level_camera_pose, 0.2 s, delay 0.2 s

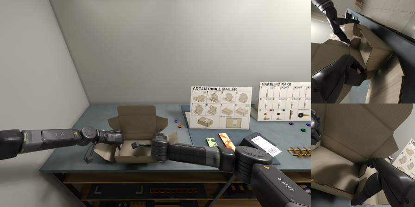R -1 580 407, -6 99 15, 9 -15 99, 96, tips 15 -18 121, 21 110 122, 4 112 122, -12 111 119, -28 108 100. L -213 599 459, 0 83 56, -100 1 -2, 0, tips 14 -42 123, 17 -53 125, 6 -45 63, -10 -43 56, -22 -41 51. Base. Head 0 35. Camera 651, 0 57 82, 100 0 0
R500645352494599515509485599096t500500500i500500500m500500500r500500500l500500500 L447650365500583556400501498000t500500500i500500500m500500500r500500500l500500500 B500500500 E500500

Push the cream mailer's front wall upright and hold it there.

R500647352494599512508488599096t500503500m501496503l500501499 L447649364499584555400500499000t499503500i500498500l501501501
